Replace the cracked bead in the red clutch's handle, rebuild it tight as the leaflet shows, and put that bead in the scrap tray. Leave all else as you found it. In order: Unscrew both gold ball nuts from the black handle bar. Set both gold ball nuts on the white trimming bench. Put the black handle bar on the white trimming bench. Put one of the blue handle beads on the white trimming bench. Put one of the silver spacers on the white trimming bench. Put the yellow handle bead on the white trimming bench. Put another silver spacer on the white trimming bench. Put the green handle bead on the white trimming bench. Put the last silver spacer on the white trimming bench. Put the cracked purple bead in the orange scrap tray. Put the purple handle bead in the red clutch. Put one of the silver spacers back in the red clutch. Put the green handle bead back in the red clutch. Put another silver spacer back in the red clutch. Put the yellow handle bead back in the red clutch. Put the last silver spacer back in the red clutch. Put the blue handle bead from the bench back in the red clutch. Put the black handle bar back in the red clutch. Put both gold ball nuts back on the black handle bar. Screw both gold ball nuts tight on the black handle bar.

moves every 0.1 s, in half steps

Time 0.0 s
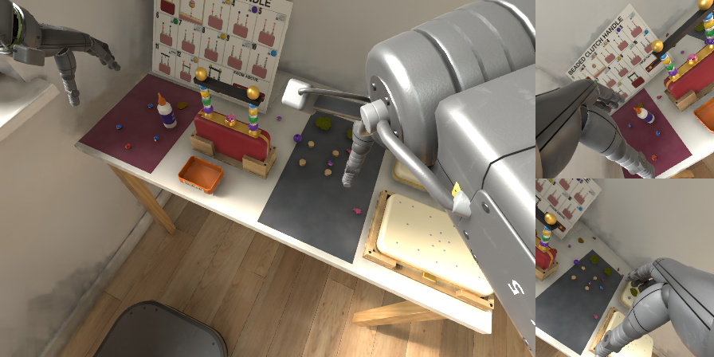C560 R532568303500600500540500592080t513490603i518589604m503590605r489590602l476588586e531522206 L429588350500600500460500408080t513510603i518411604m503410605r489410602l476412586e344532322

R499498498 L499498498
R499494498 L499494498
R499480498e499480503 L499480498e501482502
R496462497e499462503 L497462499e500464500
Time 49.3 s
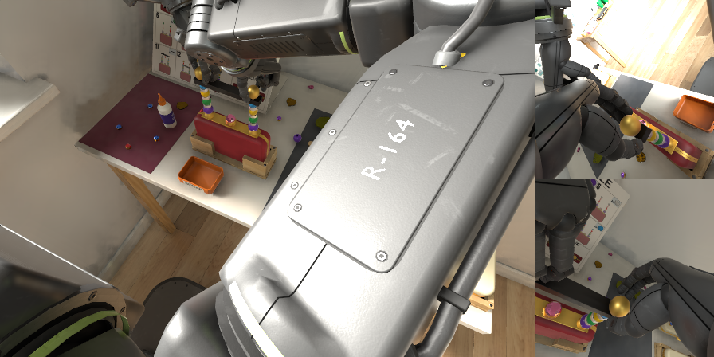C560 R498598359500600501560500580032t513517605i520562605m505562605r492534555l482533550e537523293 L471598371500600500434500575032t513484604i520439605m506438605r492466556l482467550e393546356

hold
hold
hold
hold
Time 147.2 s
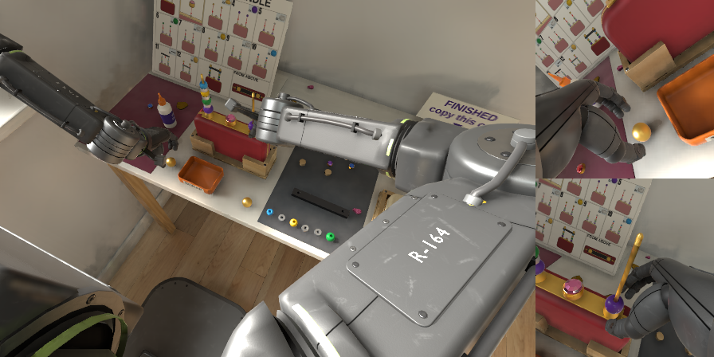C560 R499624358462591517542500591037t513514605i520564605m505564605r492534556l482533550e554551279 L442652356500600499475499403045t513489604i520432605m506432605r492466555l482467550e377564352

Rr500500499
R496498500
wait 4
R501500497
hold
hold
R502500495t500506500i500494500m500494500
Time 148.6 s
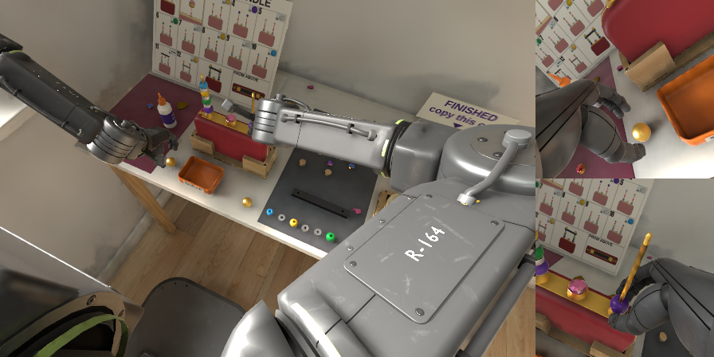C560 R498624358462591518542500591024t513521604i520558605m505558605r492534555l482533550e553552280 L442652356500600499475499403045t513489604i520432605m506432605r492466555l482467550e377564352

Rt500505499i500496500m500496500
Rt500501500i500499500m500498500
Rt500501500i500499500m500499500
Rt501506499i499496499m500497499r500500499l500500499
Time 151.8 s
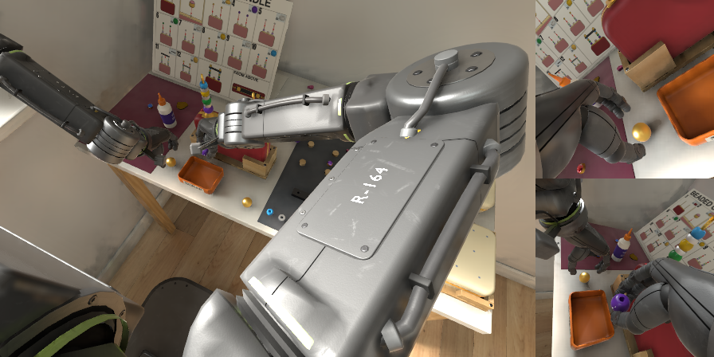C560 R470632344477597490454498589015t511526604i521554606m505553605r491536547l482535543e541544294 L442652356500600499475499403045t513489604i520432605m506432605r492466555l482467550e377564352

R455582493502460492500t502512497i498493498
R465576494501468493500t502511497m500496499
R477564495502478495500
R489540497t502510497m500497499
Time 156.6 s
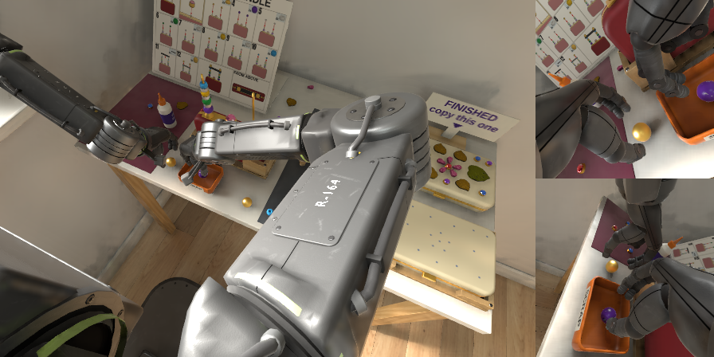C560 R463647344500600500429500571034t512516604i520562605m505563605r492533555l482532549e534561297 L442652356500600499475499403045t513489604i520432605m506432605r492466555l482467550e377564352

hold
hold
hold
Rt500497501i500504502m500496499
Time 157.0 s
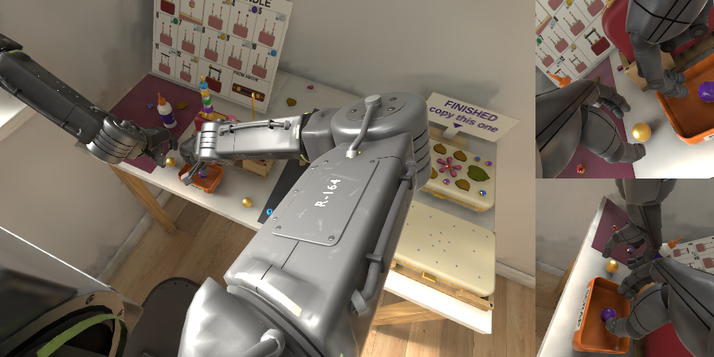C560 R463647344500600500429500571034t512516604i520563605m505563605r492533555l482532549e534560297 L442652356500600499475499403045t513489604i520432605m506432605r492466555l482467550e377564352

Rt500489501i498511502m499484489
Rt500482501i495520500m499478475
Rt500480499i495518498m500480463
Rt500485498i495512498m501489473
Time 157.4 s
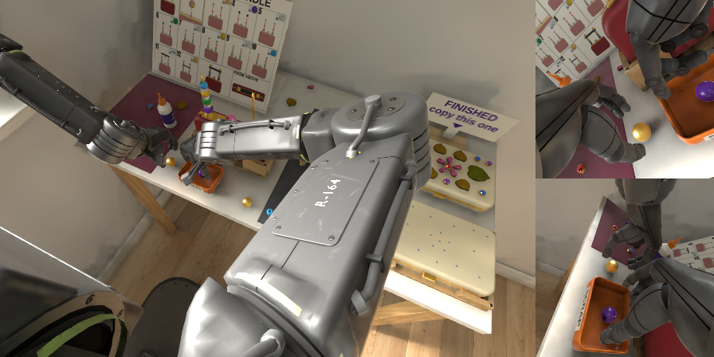C560 R463647344500600500429500571049t512499606i516582606m504539579r492533555l482532549e534560297 L442652356500600499475499403045t513489604i520432605m506432605r492466555l482467550e377564352

Rt500491498i497507498
Rm501499495
Rm500501496
Rm500501497
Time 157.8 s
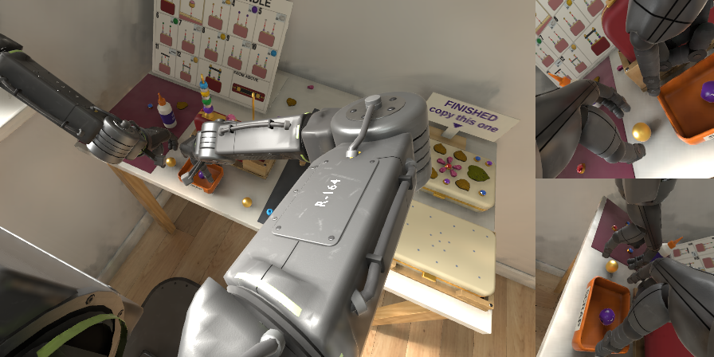C560 R463647344500600500429500571059t512490604i513589604m505536565r492533555l482532549e534560297 L442652356500600499475499403045t513489604i520432605m506432605r492466555l482467550e377564352

Rt500499500
hold
hold
hold
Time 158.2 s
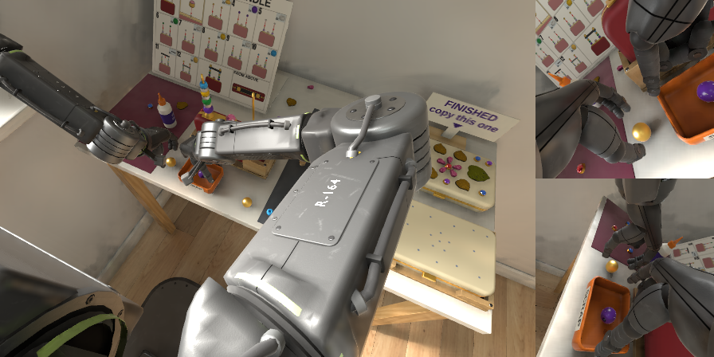C560 R463647344500600500429500571061t512489603i513589604m505537563r492533555l482532549e534560297 L442652356500600499475499403045t513489604i520432605m506432605r492466555l482467550e377564352

hold
hold
hold
hold
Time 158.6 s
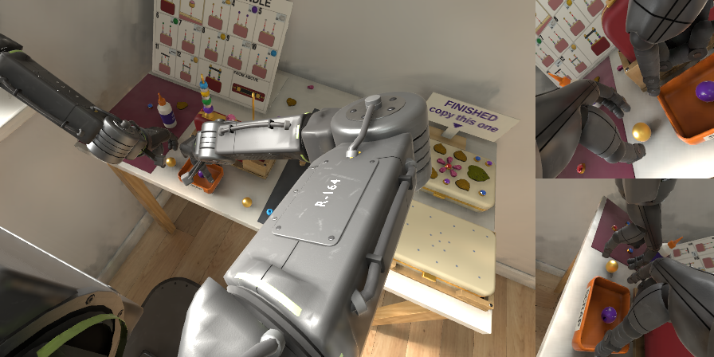C560 R463647344500600500429500571061t512489603i513589604m505537563r492533555l482532549e534560297 L442652356500600499475499403045t513489604i520432605m506432605r492466555l482467550e377564352

hold
hold
hold
hold
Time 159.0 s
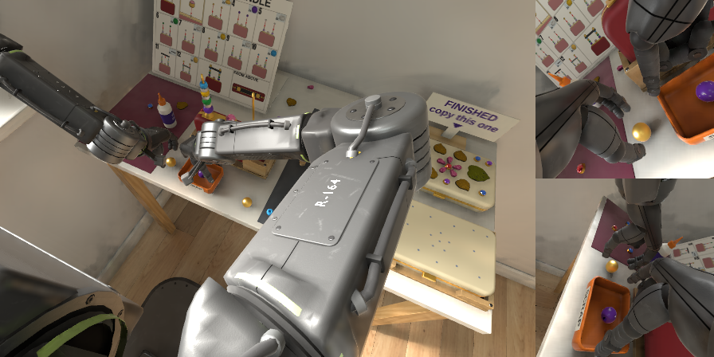C560 R463647344500600500429500571061t512489603i513589604m505537563r492533555l482532549e534560297 L442652356500600499475499403045t513489604i520432605m506432605r492466555l482467550e377564352

hold
R501476497500502500500t500507501i500495501
R501448497498506501500t501510499i500490498
R499412498498510501500t500513494i500489495
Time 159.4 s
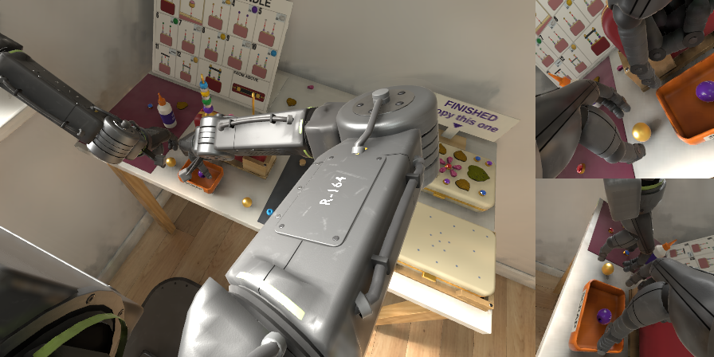C560 R463642344500600500431500572050t512496603i513580604m505537563r492533555l482532549e535558297 L442652356500600499475499403045t513489604i520432605m506432605r492466555l482467550e377564352

R499388498498514501500i500488488
R499370498497516502500i500489489
R501364497497518502500t496495495i500497494e513400490
R501360497497518502500t499488497i500497497
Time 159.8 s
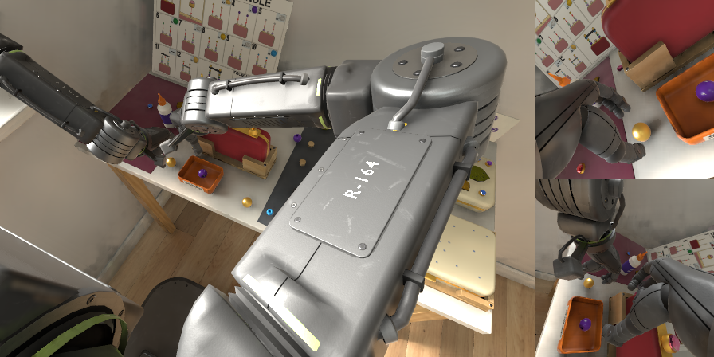C560 R463620344499600499438500579034t513506602i513569593m505537563r492533555l482532549e538545296 L442652356500600499475499403045t513489604i520432605m506432605r492466555l482467550e377564352

R501362497496518500500t499494501i500496498
R505360502496518500500t500496502i500499499
R517366506496518500500t500505495i500499500
R546386520497520502500t500510486i500501500e517426461
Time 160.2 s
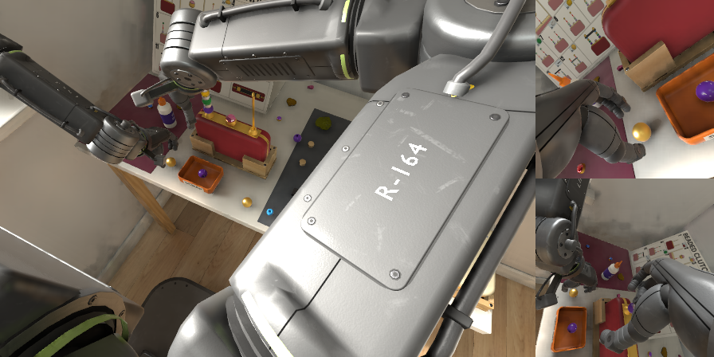C560 R465597345498600497447502585036t513503601i513567591m505537563r492533555l482532549e540528292 L442652356500600499475499403045t513489604i520432605m506432605r492466555l482467550e377564352

R577412535495522503500t500510488
R601446549495522503500t500504499i500497500
R616474557497520502500t500495503i500500501
R623492560498518501500t500501497i500501500
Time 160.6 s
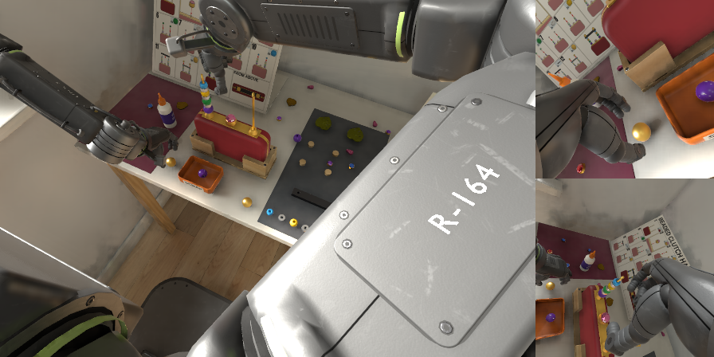C560 R482588353496600494458503591031t513508596i513566592m505537563r492533555l482532549e545523285 L442652356500600499475499403045t513489604i520432605m506432605r492466555l482467550e377564352

R625498561497518499500t499503496i500498499m500500499e529522477
R623498560497518499500t499499498i500501500m500499500e520522487
R623498560497518499500t500501498i500501500m500499500e514524492
R623498560498518501500m500500501e511530499
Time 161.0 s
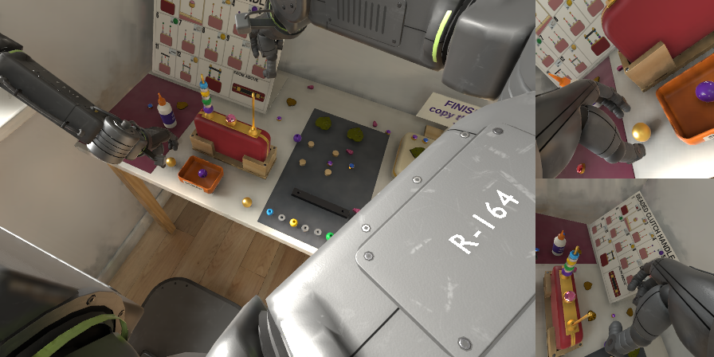C560 R504587364495600493468505595029t513510591i513567591m505536562r492533555l482532549e550527281 L442652356500600499475499403045t513489604i520432605m506432605r492466555l482467550e377564352

R623502562498520501500m500501500e504534507
R621514561498520501500e497538515
R613534556497522499500e490544524
R590566544497522499500e486548528
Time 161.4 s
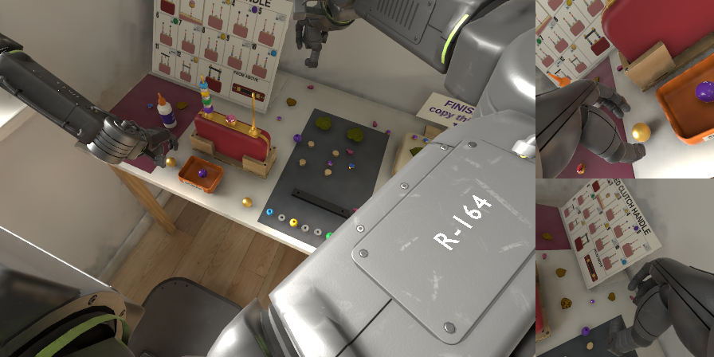C560 R524591375492599491479507598028t513512590i513567591m505537562r492533555l482532549e550533283 L442652356500600499475499403045t513489604i520432605m506432605r492466555l482467550e377564352

R562598530497522499500
R534622516497522499500
R512634505499520498500
R502638499499520498500
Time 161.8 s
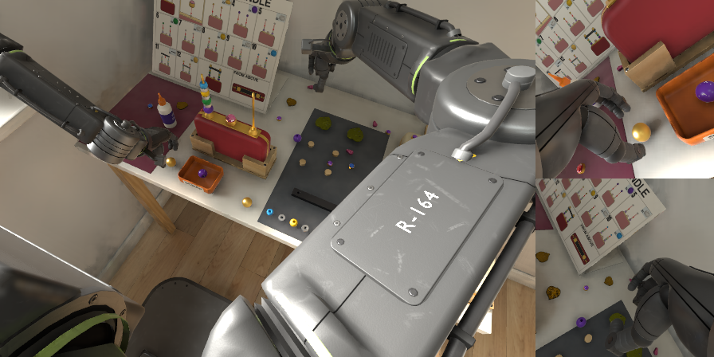C560 R531611378491599490492509599028t513512590i513567591m505537562r492533555l482532549e548543287 L442652356500600499475499403045t513489604i520432605m506432605r492466555l482467550e377564352

R496640497500518500500e473566526
R496638497498518501500
R496638497498518501500
R496640497497518499500
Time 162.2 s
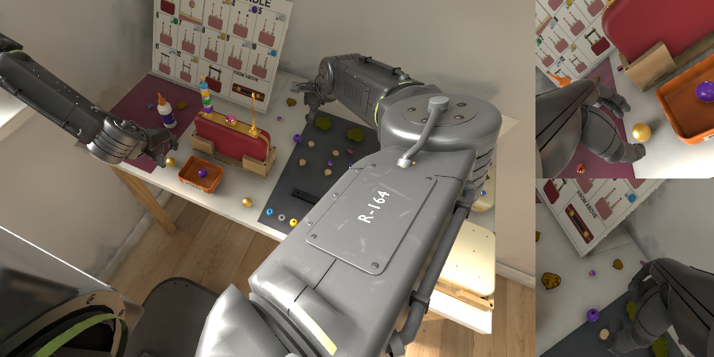C560 R531635378489599489502511599028t513512590i513567591m505537562r492533555l482532549e543555291 L442652356500600499475499403045t513489604i520432605m506432605r492466555l482467550e377564352

R496636497499518498500
R495618496500514500500
R495592496
R495556496
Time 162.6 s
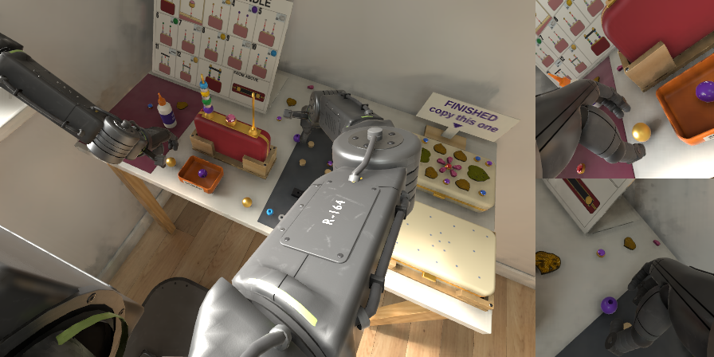C560 R531653378488599489509512599028t513512590i513567591m505537562r492533555l482532549e535570294 L442652356500600499475499403045t513489604i520432605m506432605r492466555l482467550e377564352

hold
hold
hold
hold
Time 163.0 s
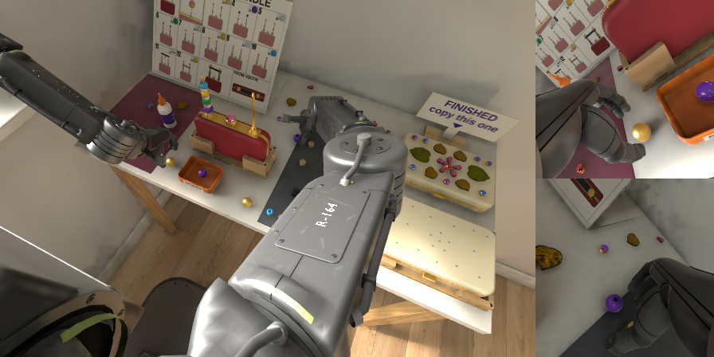C560 R530656378488599490510512599028t513512590i513567591m505537562r492533555l482532549e533573294 L442652356500600499475499403045t513489604i520432605m506432605r492466555l482467550e377564352

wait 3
R498496497
hold
R498496497
hold
hold
R497510499504500503500t500502500i500497500
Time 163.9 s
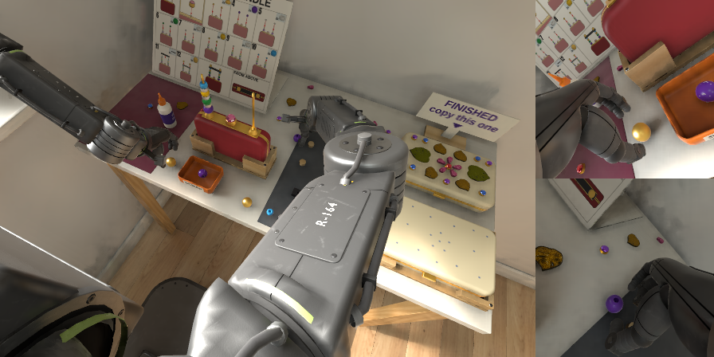C560 R530656378488599490510511599028t513512590i513567591m505537562r492533555l482532549e533572294 L442652356500600499475499403045t513489604i520432605m506432605r492466555l482467550e377564352

R494522501505500504500t501508500i501492500
R494532501505500504500t501511500i501488500
R496532497t501510500i501489500
R498522497i501495500
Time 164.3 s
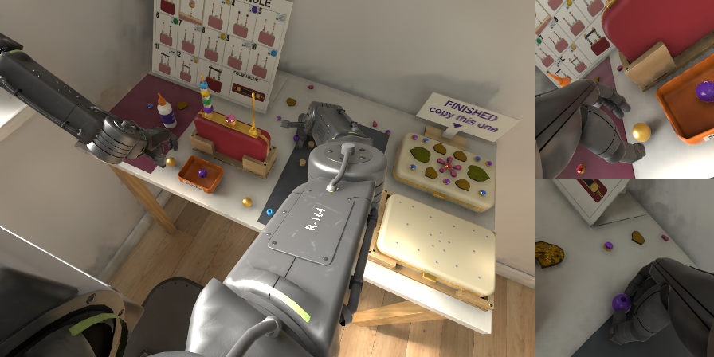C560 R529661379486599492509510599012t514521590i514556591m505537562r492533555l482532549e529578295 L442652356500600499475499403045t513489604i520432605m506432605r492466555l482467550e377564352

Ri500497500
R498502497t499494500i500498499
Rt500497499i501495498m500500498r500501498l500501499
Rt500502498i501492497m500500497r500500497l501500498
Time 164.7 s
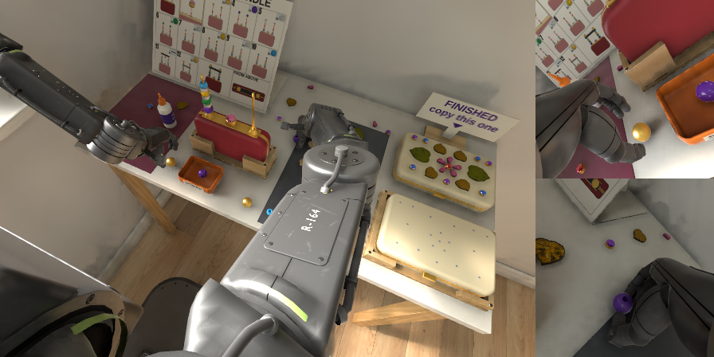C560 R529662379486599492509509599013t514519590i515552590m505537561r492534554l482533549e527579295 L442652356500600499475499403045t513489604i520432605m506432605r492466555l482467550e377564352

Rt501507498i502491497l501501498
Rt500508498i501492498m500500497r500500498l501501498
R500492496t500507498i501491497r500500498l500500498
R497474495501502502500m500500497r500500498l500500498
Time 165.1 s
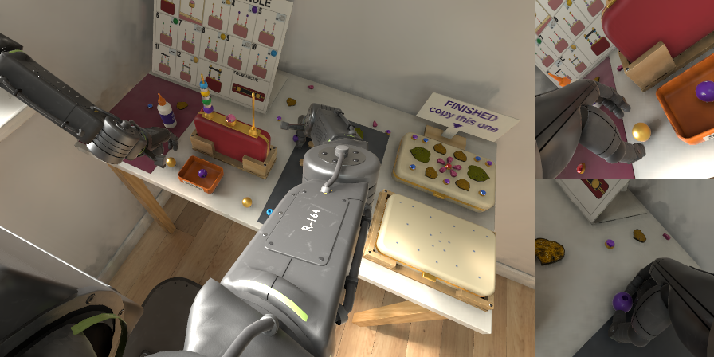C560 R529662379486599492509509599010t514522591i515552592m505537558r492534551l482533546e527579295 L442652356500600499475499403045t513489604i520432605m506432605r492466555l482467550e377564352

R496450493r500500498l500500498e548448496
R484422484505506504500t500504498m500500497r500500498
R475406468505510509500t500503498i502492497r500501498l500501498
R465394453507516512500t500502498m500500498e581390469
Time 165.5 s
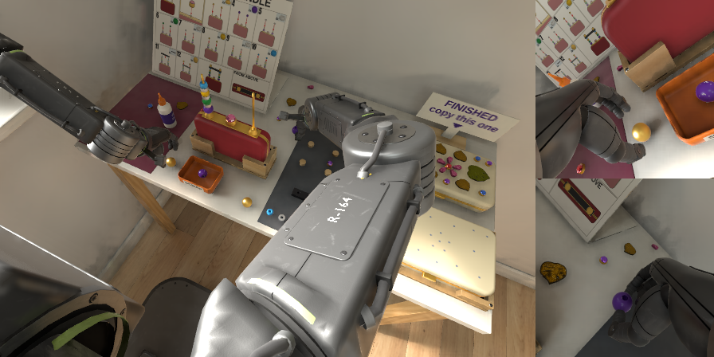C560 R527649377483598496513507599010t514522591i515552592m505537555r492534549l482534544e538566293 L442652356500600499475499403045t513489604i520432605m506432605r492466555l482467550e377564352

R458388448507518517500t499501498i501494497m500501498r500501499
R454384446507518517500t499500499m500501499r500501499
R453384448507518517500t499500499i500494497m500500501r500501500l500500501
R453384448509518516500t500503499i501493497
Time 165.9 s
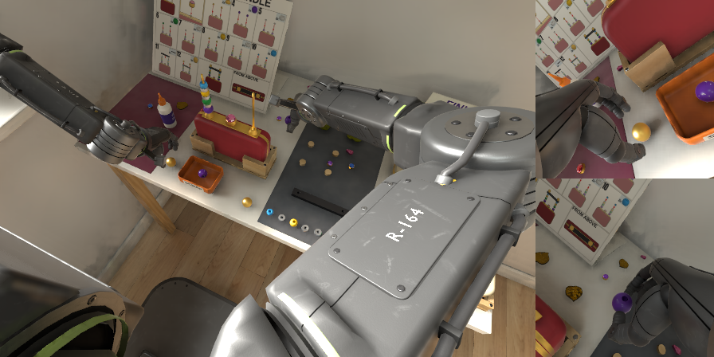C560 R520633369476597502523504597011t514521591i515552592m505538554r492535548l482534544e550552284 L442652356500600499475499403045t513489604i520432605m506432605r492466555l482467550e377564352

R452384451509518516500t500506498i502491496
R452384451509518516500t500507497i502490495m500500499r499501499l500501499e535458448
R454386450507518517500t500506497i502491496e529458454
R455388452507518517500t500504497i501492496e524458457
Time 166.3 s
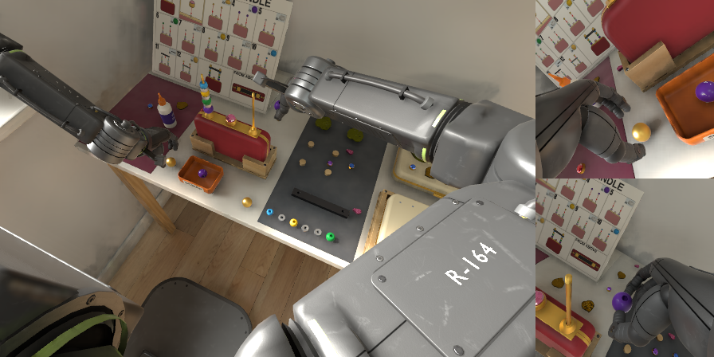C560 R511610360467594511535501594010t514522591i516552592m505537554r491536548l481535543e557545275 L442652356500600499475499403045t513489604i520432605m506432605r492466555l482467550e377564352

R454392454509518516500t500503498i501493497e517464465
R451416470507512512500t500501498m500500499
R453442485504508507500i501494497
R464470497m500501500
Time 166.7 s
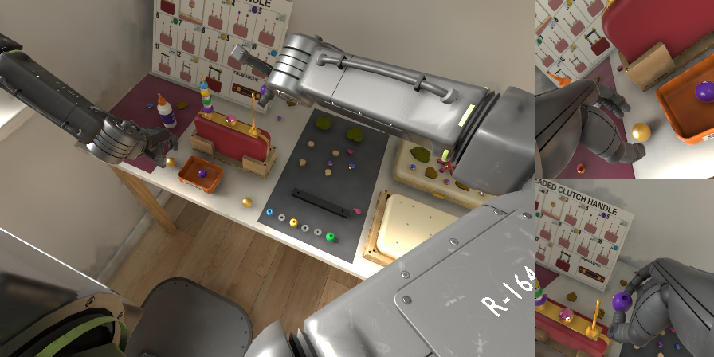C560 R504597356462591518542500591011t514521590i515552592m505537553r491536547l481535543e559540271 L442652355500600499475499403045t513489604i520432605m506432605r492466555l482467550e377564352

Rt499503499i501492497m500500501
Rt500506498i502490496
R499498498i502490495
R501498497501500502500t500505497i501491495m500500499
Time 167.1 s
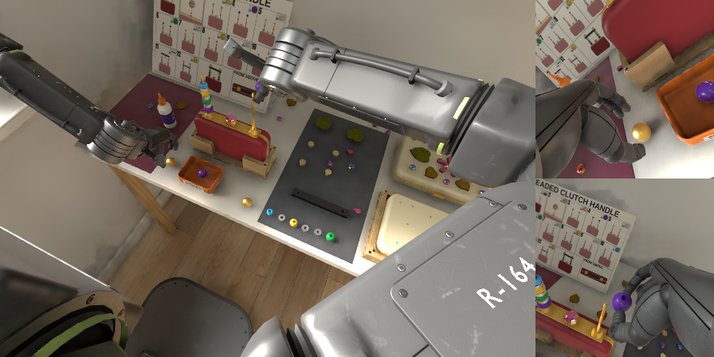C560 R502596356462591518542500591010t514522591i516552592m505537554r491536547l481535543e558539272 L442652356500600499475499403045t513489604i520432605m506432605r492466555l482467550e377564352

Rt499503498i500492496
Rt499501498i500494497
R494500501496500497500t499500499m500500501
R483502507491500491500i501495498r500500501l501499501
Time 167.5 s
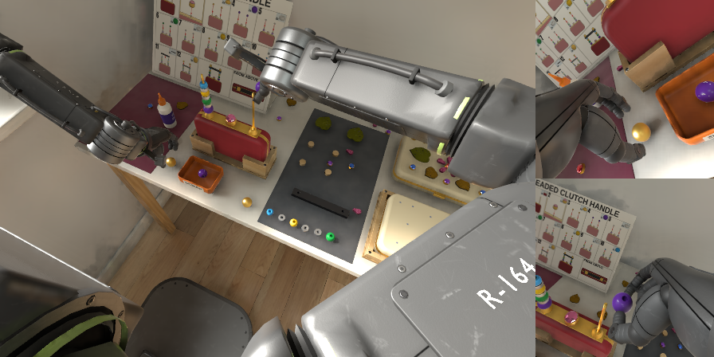C560 R502596357462591517542501591011t514521591i515552592m505538553r491536547l481535543e558539272 L442652356500600499475499403045t513489604i520432605m506432605r492466555l482467550e377564352

R476506511489500488500t500503498i501493497
R475508512490500490500t501506497i502491495
R480512509t501507497i502490495r500500499l500500499
R490514503498500497500m500500499
